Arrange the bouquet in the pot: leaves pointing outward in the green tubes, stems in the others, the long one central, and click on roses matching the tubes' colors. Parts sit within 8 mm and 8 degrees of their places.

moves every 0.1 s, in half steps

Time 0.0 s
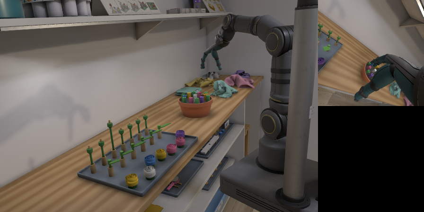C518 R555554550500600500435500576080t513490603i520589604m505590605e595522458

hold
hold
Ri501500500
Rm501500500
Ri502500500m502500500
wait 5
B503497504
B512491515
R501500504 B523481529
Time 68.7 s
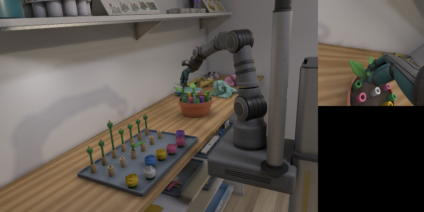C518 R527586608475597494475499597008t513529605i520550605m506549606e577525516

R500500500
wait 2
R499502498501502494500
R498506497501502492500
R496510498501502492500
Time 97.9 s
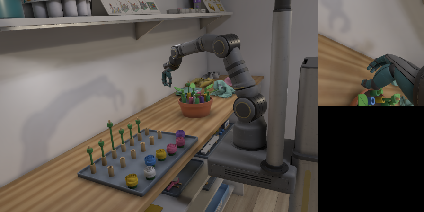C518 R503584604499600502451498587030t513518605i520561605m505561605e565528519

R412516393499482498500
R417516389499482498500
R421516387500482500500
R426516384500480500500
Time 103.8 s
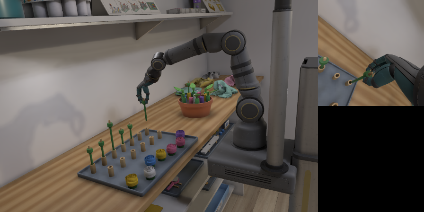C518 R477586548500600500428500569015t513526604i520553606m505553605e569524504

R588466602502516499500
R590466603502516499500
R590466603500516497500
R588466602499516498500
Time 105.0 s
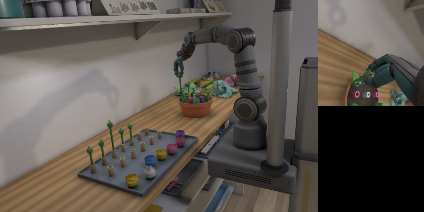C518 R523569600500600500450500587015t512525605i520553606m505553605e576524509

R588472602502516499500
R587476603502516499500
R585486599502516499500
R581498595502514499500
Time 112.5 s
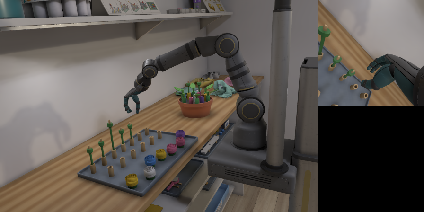C518 R462592527501600500414501551032t513517605i520562606m506562605e561527504

R473514468
R483514480
R491514491
R497514500
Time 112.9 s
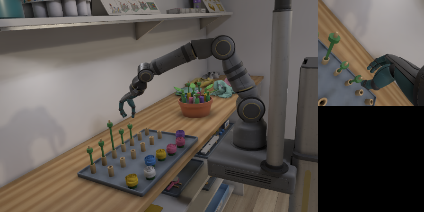C518 R458595522501600500413501550032t513517605i520562606m506562605e557528503

R500512503
R501512502
R501508502
R501508502
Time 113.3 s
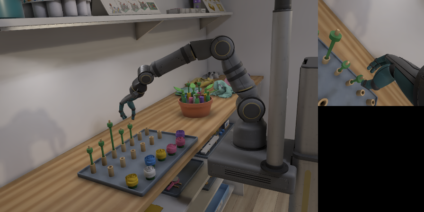C518 R458597522501600500413501550032t513517605i520562606m506562605e556528503

hold
R500504503
hold
hold
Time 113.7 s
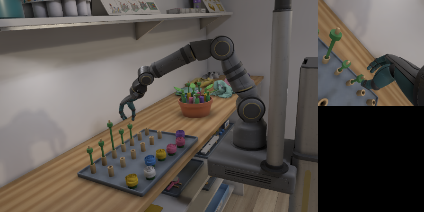C518 R458598522501600500413501550032t513517605i520562606m506562605e556528504

R501500502
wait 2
R501510502498500501500
R501522502
R502534503500500503500
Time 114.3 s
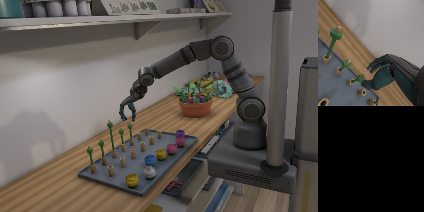C518 R458600522501600500413501550032t513517605i520562606m506562605e556529504

R501538502
R501534502
R500526503t500504500i500496500m500497500
R500516503t500506500i500494500m500495500
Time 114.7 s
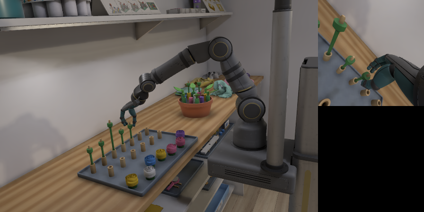C518 R458606522500600500413500550030t513518605i520561606m506561605e554529503

R501510502t500506500i500494500m500495500
Rt500506500i500494500m500495500
Rt500505500i500494500m500495500
Rt500503500i500493500m500495500
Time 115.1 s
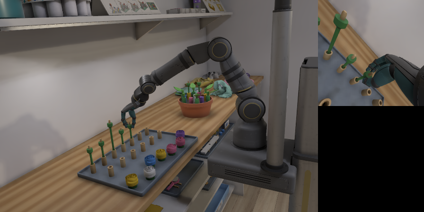C518 R458607522500600500413500550018t513524605i520554606m506555606e554529503

Ri500497499m500499499
Rt500508498i499497499m500498499
R498496501t501513496i499495498m500496498
R500480503t502515495i499494498m499495498
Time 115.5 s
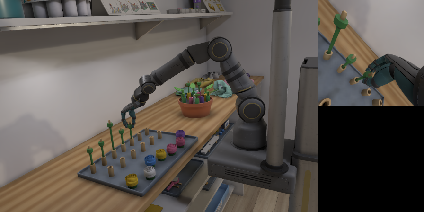C518 R458607522500600500413500550016t512525605i520553606m506554605e554529503

R500458503i499493498
R501438502t502512496
R503428505i498492497
R513428518499502498500
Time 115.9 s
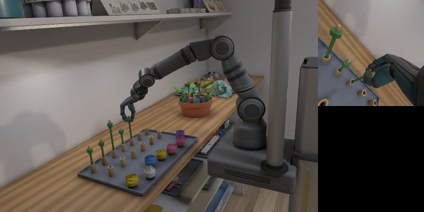C518 R458598522500600500413500550015t513526604i520553606m505554605e557528503

R526436538499506498500
R547444567500510500500
R563450590500514500500
R574454605500516500500
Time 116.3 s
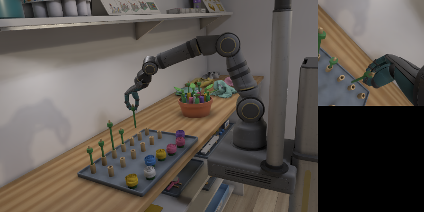C518 R465588531500600500416500554015t513525604i520553605m505554605e564526504

R577458610500518500500
R580462610502518499500
R581462612500518497500
R578464611500518497500
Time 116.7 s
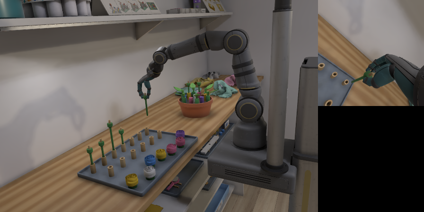C518 R478581550500600500422500563015t513525604i520553605m505554605e571524504

R578462611500516500500
R578464611500516500500
R579462613500518500500
R578462611502518499500
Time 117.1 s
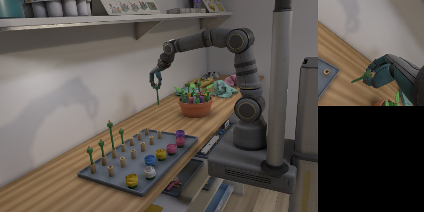C518 R492574569500600500429500570015t513525604i520553605m505554605e575523505

R578462611502518499500
R578464611502518499500
R578466611500518500500
R578468611500518500500
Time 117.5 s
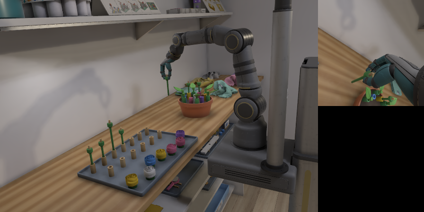C518 R506568588500600500437500577015t513525604i520553605m505554605e574524509

R578472611499516498500
R577482610502516499500
R572494603502516499500
R564510592502514499500
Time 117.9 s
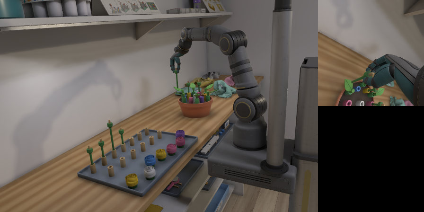C518 R519564607501600500444500583015t513525604i520553605m505554605e570526517

R553526575500512500500
R538538554500510500500
R524544534500508500500
R511540516
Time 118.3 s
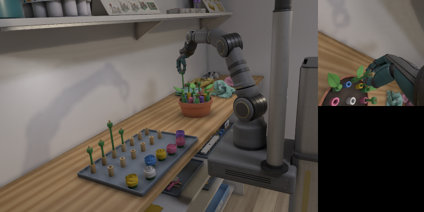C518 R527570617501600500450501587015t513525604i520553605m505554605e569529523

R506532508502502499500
R501524502
R500518500
R498514501t501512497m501495498
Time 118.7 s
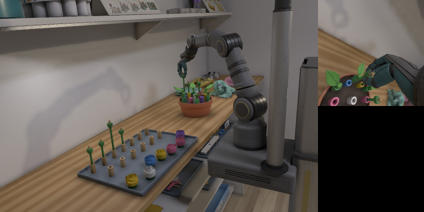C518 R528575618501600500451500587015t513525604i520553605m505554605e569529523

R498510501
R500508500
R500506500
R500506500
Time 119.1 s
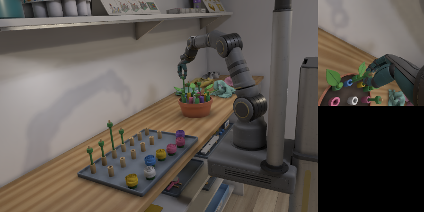C518 R528577618501600500451500587015t512525605i520552605m506554605e569529523

hold
hold
hold
hold
R499504498
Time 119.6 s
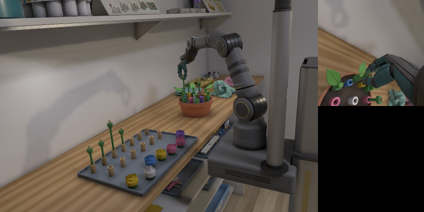C518 R528577618501600500451500587015t512525605i520552605m506554605e569529523

R500508497501502502500
R500512497
R500514500
R500516500
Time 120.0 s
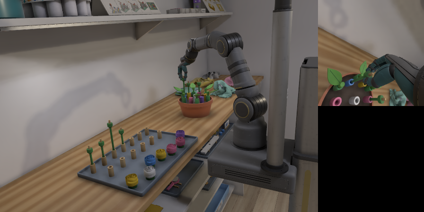C518 R528579618501600501451500587015t512525605i520552605m506554605e569528522

R498516501
R500514500
R500512500
R500508500
